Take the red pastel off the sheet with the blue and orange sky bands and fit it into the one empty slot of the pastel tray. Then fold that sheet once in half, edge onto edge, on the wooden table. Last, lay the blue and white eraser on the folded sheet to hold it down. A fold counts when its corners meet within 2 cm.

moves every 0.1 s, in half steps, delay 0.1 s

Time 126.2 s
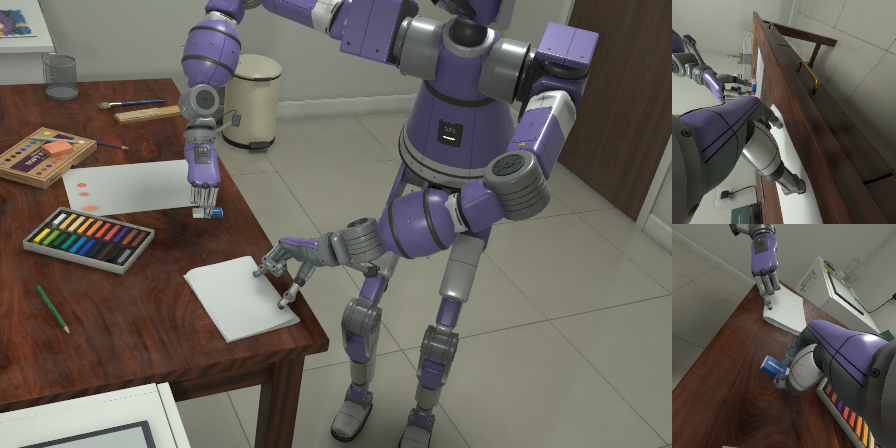C532 R460723602500600500524500403007t515532624i515564626m506544567r490541558e466623674 L497733553438571465550501413063t516508623i515403626m506456574r490460566e597656540

Li501498499
Li501497499
Ri502485495m500501498r500501499 Li501496499
hold
hold
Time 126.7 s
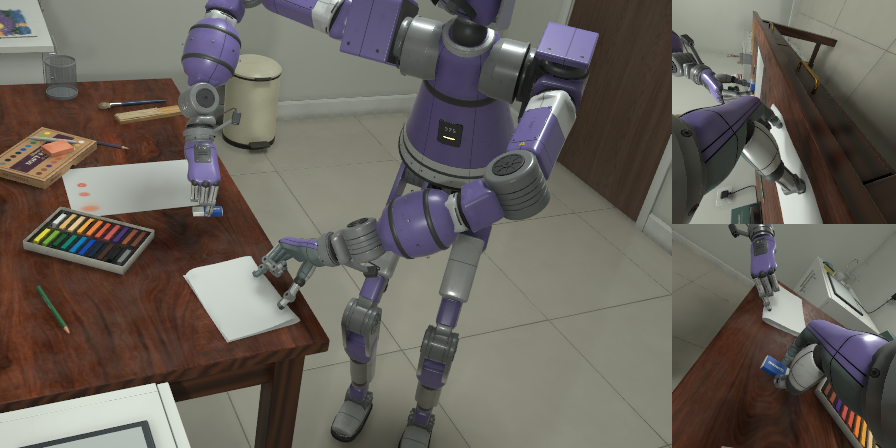C532 R460723601500600500524500403007t515532624i515564625m507544563r490543556e466622674 L497733553439571465550500413063t516508623i515402626m506456574r490460566e597656540

hold
Li502497499
hold
hold
hold
Li501498500
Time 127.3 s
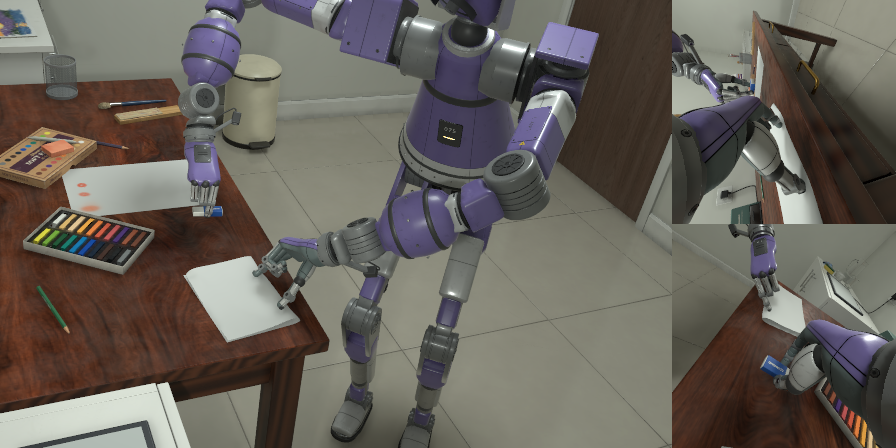C532 R460723601500600500524500403007t515532624i515564625m507545563r490543556e466623674 L497733553439571465550500413064t516508623i516402625m506456574r490460566e597656540

Li501499500
Li501500500
hold
Li501500501
Li501501501
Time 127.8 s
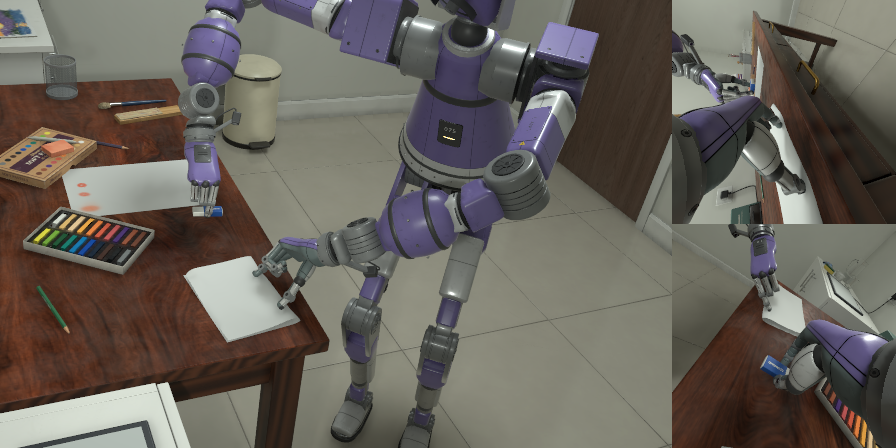C532 R460723601500600500524500403007t515532624i515564625m507545563r490543556e466623674 L497733553439571465550500413064t516508623i515402625m506456574r490460566e597656540

hold
Li502500500
hold
Li502499500
hold
Li501498499
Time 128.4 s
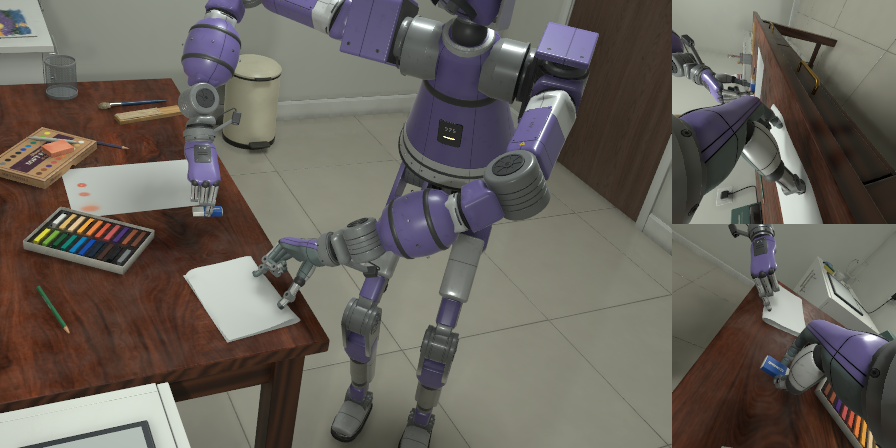C532 R460723601500600500524500403007t515532624i515564625m507545563r490543556e466623674 L497733553438571465550501413064t516508623i516403626m506456574r490460566e597656540

hold
Li501497499
hold
Li501499500
hold
Li501500501
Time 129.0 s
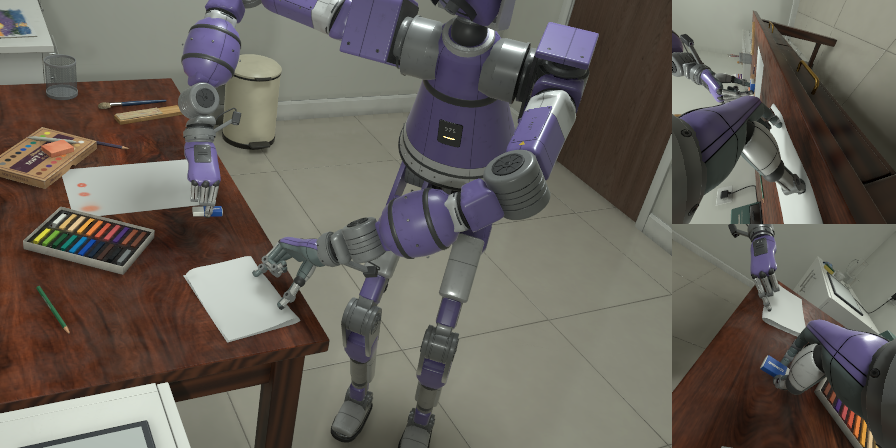C532 R460723601500600500524500403007t515532624i515564625m507545563r490543556e466623674 L497733553439571465550500413064t516508623i515402625m506456574r490460566e597656540

hold
Li502501500
Li502500500
Li502498499
hold
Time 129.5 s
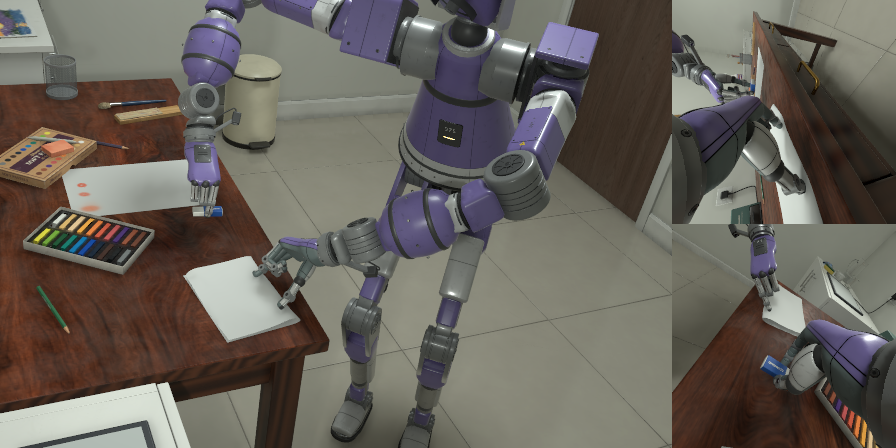C532 R460723601500600500524500403007t515532624i515564625m507545563r490543556e466623674 L497733553438571465550501413064t516508623i515403626m506456574r490460566e597656540

hold
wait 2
Li501499500
Li501500500
hold
Li501501501
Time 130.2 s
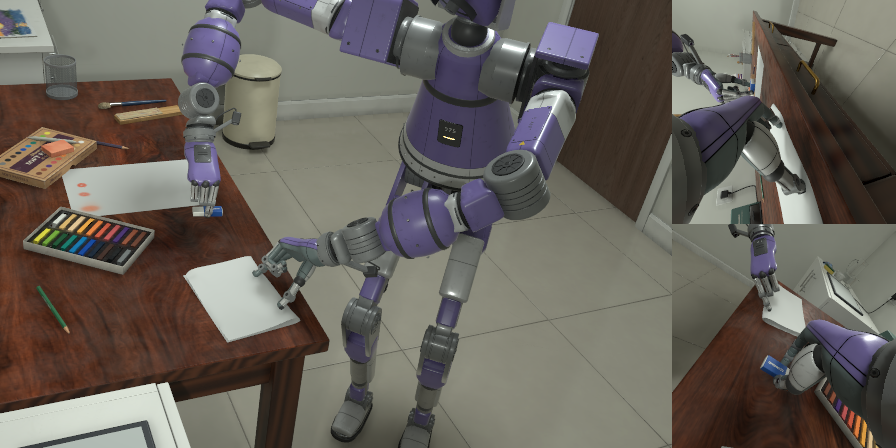C532 R460723601500600500524500403007t515532624i515564625m507545563r490543556e466623674 L497733553439571465550500413064t516508623i515402625m506456574r490460566e597656540

hold
Li502502501
Li502501500
Li502500500
hold
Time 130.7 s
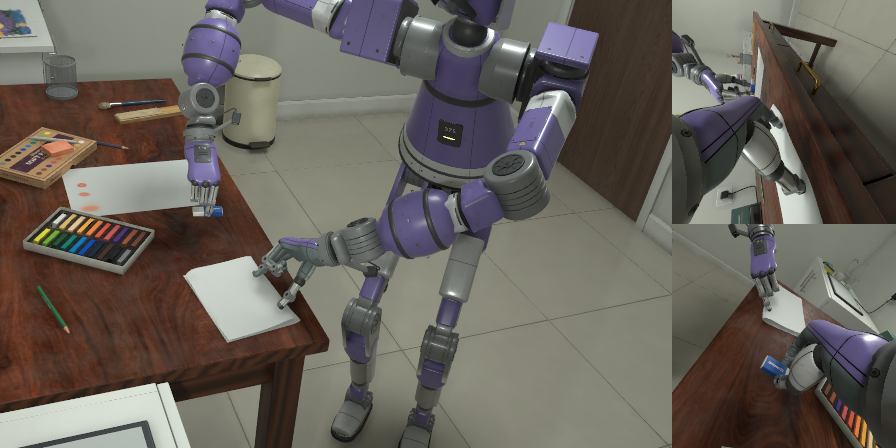C532 R460723601500600500524500403007t515532624i515564625m507545563r490543556e466623674 L497733553438571465550501413064t516508623i515403626m506456574r490460566e597656540

hold
hold
hold
hold
Li501500500
Li501499500
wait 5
Li502498500
Li502498499
R500500497
R505494483500496500500 Li501497499
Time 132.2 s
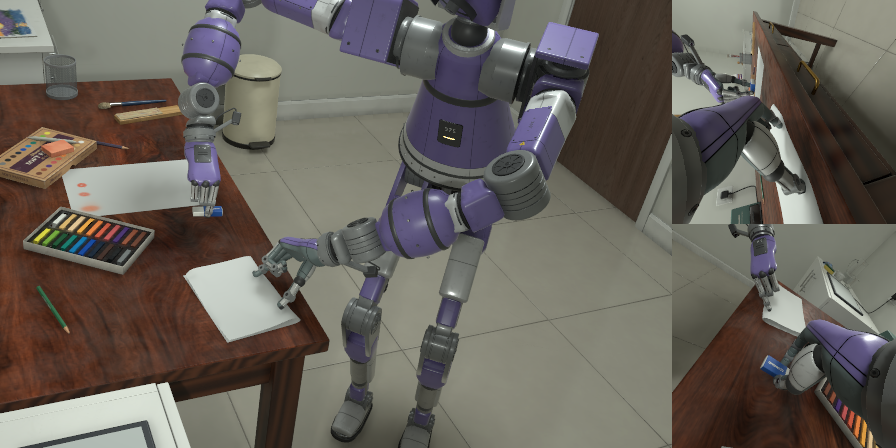C532 R460723601500600500524500403007t515532624i515564625m507545563r490543556e466623674 L497733553438571465550501413064t516508623i515402626m506456574r490460566e597656540

R511486461500490500500
R520482431500482500500 Li501498500
R527484408500476500500 Li501499500
R529490397500474500500
R528498393500474500500
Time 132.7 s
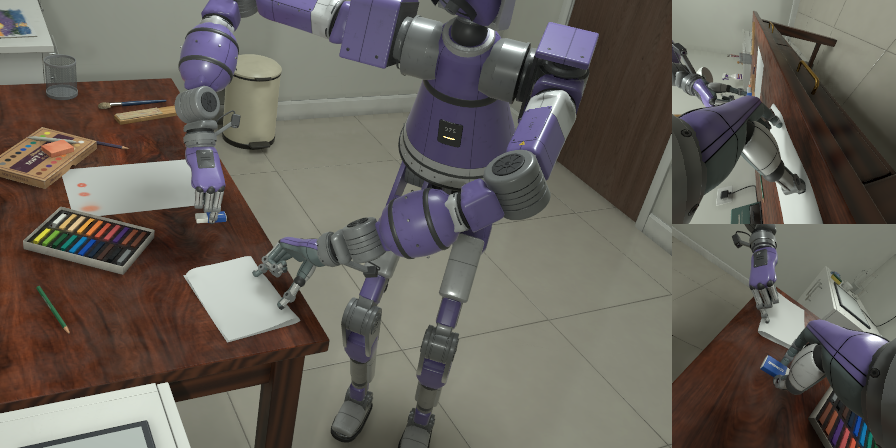C532 R463720592500600500532500405007t515532624i515564625m507545563r490543556e464629670 L497733553439571465550500413064t516508623i515402625m506456574r490460566e597656540

R526502391500474500500 Li501500500
R528504393500474500500
R531504392499474501500
R534504392499474501500
R532506397500474500500
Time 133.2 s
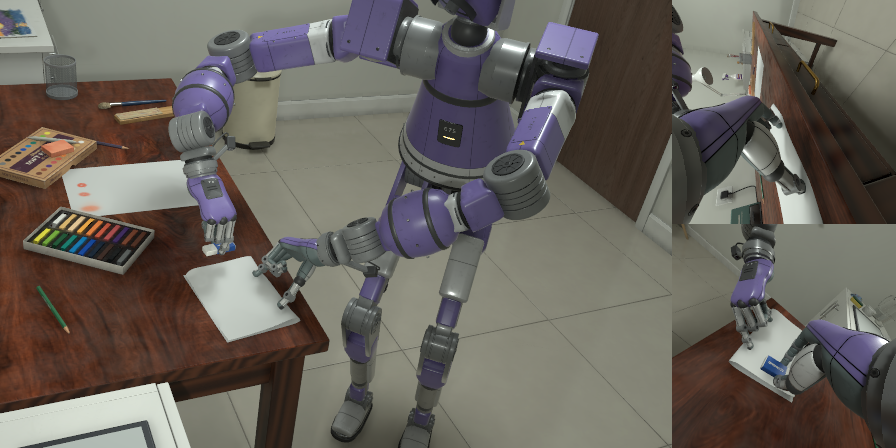C532 R471720562500600500555500417007t515532624i515564625m507545563r490543556e465661652 L497733553439571465550500413064t516508623i515402625m506456574r490460566e597656540

R528514407500476500500 Li501501501
R520530431500484500500
R511546461
R505548483499498501500
R501538493 Li502499500
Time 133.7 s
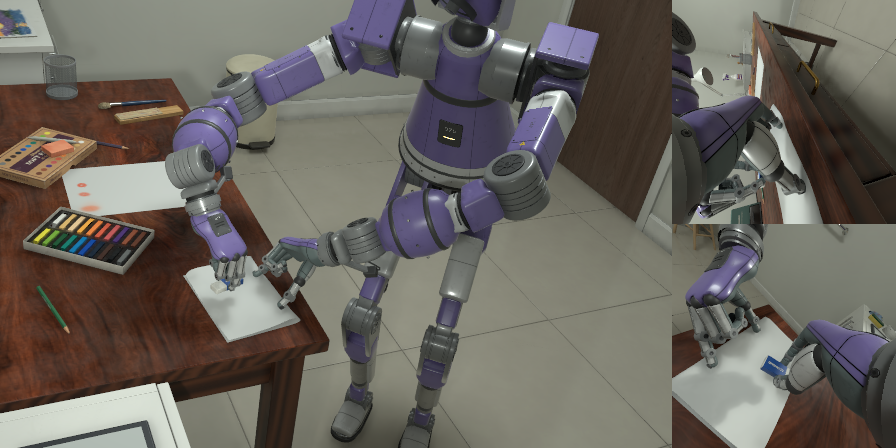C532 R477725542500600501568500427007t515532624i515564625m507545563r490543556e471673629 L497733553438571465550501413064t516508623i515403626m506456574r490460566e597656540

R500526497 Li502498499
R500520500 Li502497499
R499512501 Li502497499
Li501497499
hold
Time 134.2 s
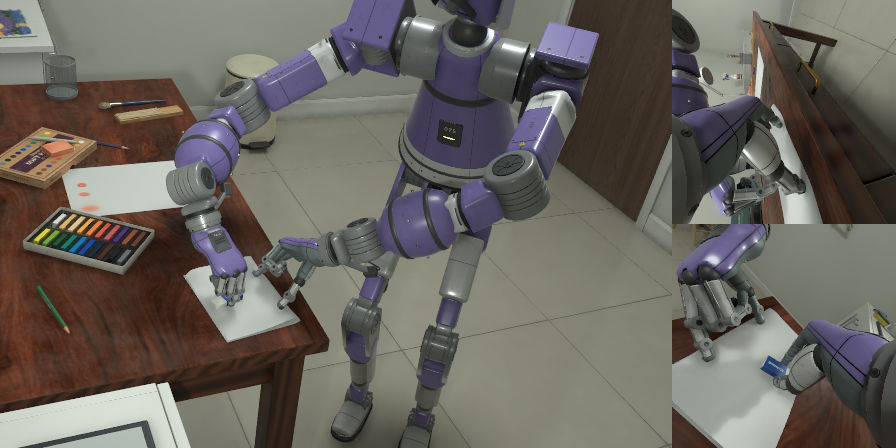C532 R477732541500600500569500427007t515532624i515563625m507545563r490543556e473675628 L497733553439571465550500413064t516508623i516402626m506456574r490460566e597656540

hold
Li501498500
Li501499500
Li501500500
hold
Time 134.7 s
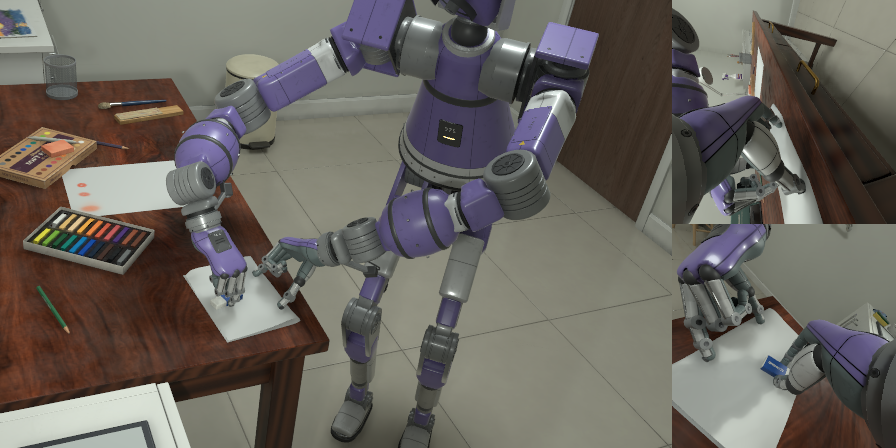C532 R477732541500600500568500427007t515532624i515563625m507545563r490543556e473675628 L497733553439571465550500413064t516508623i515401625m506456574r490460566e597656540

Li501501501
L499500499
L499490499i501502501
Rt501507498i501492498 L501478499
Rt500501500i500500501 L503464500i501500500
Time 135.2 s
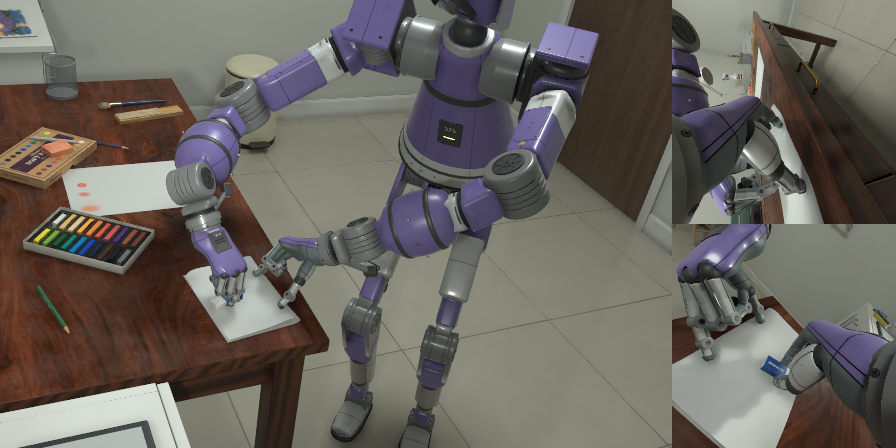C532 R477732541500600500568500427007t515532624i515563625m507545563r490543556e473675628 L497733553439571465550500413064t517508623i516402626m506456574r490460566e597655540

Rt500499500i500501500 L511452502t500501500i500495499
Rt500499500i500502500 L524442503t498503501i499492498
R500496500t500498500i500502499 L541446502t497504500i499493498
R501484499t500498500i500503500 L558454499t498502500
R499470501t500495500i500504500m500500501 L562468500t499501500
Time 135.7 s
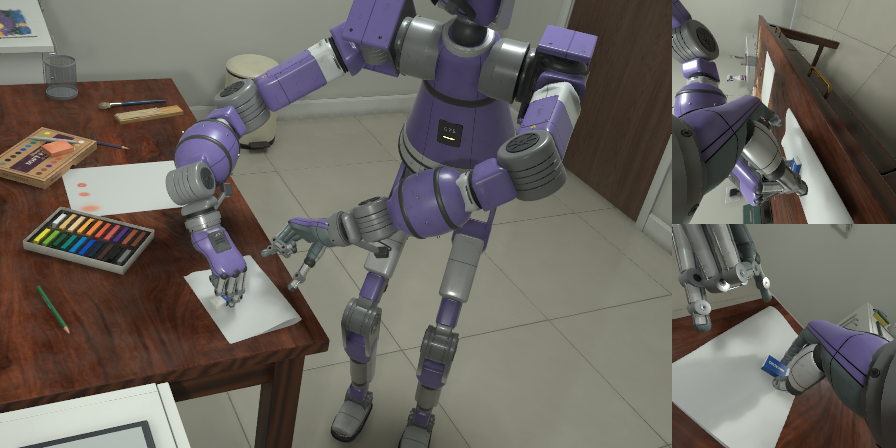C532 R477732541500600500569500427011t515530624i515566626m507545563r490543556e473675628 L502721554439571465550500413070t516511623i516396624m506456574r490460566e601642535

R497456506t500490500i500509500m500499505r500498505 L551476501
R494444516500502500500t500485500i500513500m500498507r500497506 L531486501
R491432527501504499500t500485500i500514500m500498508r500497507e473464535 L514494499
R487432547501510499500t500489500m500500506r500499506
R482440567500518500500m500501504
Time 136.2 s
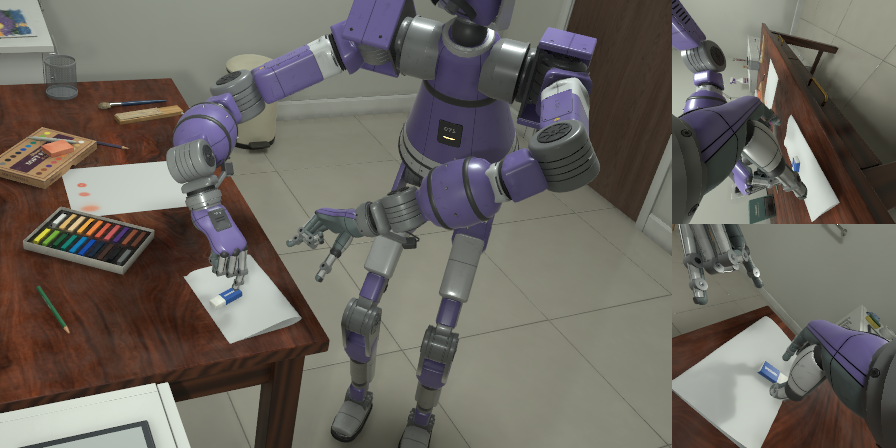C532 R476720544500600500567500426031t515515625i515580626m507543569r490540562e469670632 L513715554439571465550500413072t515512623i516395624m506456574r490460566e610636532

R479456573500520500500m500501503
R483468560500516500500
R490484534501510499500
R496494513
R500500503
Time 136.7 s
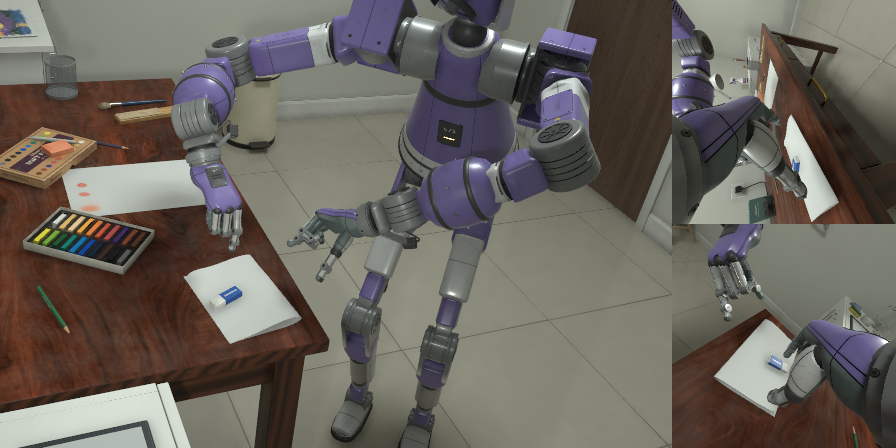C532 R473710558499600500557500418040t515509624i515584625m507544574r490540565e464660650 L513715554439571465550500413072t515512623i516395624m506456574r490460566e611636532

R500500500
Rr500500501
hold
hold
hold
